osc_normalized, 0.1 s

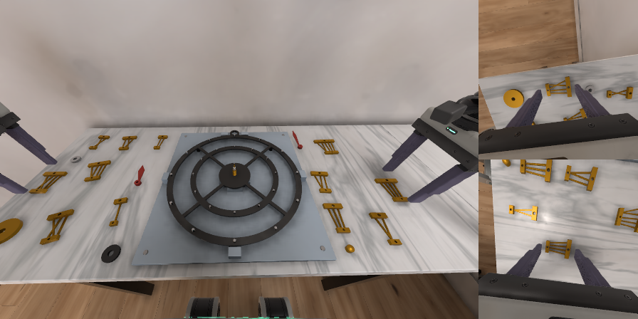R 385 -403 40, 0 0 -100, 100 0 0, 82. L 410 524 41, 0 0 -100, 100 2 0, 82. Base. Head 0 46. Camera 151 0 359, 70 0 -72, 0 -100 0

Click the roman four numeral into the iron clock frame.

[-0.002, -0.003, -0.031, 0.000, 0.000, 0.000, -0.28, 0.000, 0.000, 0.000, 0.000, 0.000, 0.000, -0.28, 0.000, 0.000, 0.000, 0.000, 0.000]
